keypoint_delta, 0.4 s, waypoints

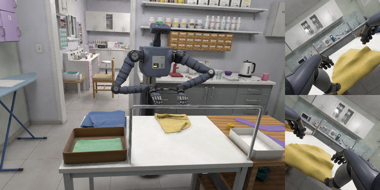R 162 540 1389, 20 82 -53, 16 -56 -81, 59, tips 15 10 125, 21 84 125, 4 84 126, -13 85 121, -28 87 109. L 340 539 1407, -8 82 -56, -2 56 83, 60, tips 15 -9 125, 21 -84 125, 4 -84 125, -13 -85 122, -28 -86 109. Base. Camera 614, 1 31 95, 100 -4 0

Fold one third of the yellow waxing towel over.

R496562540504486457503456471t500500500i500500500m500500500r500500500l500500500 L495566540507487459504456472t500500500i500500500m500500500r500500500l500500500 B500500500
